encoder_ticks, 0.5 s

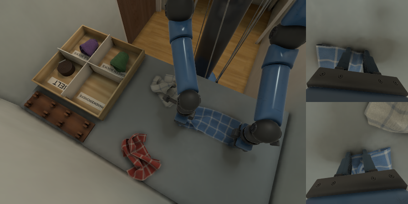R joints -35 17 58 0 -74 -60, 439 36 15, 1 0 -100, -100 -10 -1, 32. L joints 12 1 79 0 -80 -100, 418 289 15, 0 0 -100, 100 5 0, 36. Torso joints 791. Base. Camera 665 47 731, -31 -22 -93, -49 87 -4
1647,2240,2705,2045,1202,1360,32,2187,2054,2946,2047,1143,916,36,791,0,0,2048

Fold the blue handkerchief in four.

1653,2256,2682,2045,1210,1355,32,2185,2070,2927,2047,1145,918,36,791,0,0,2048
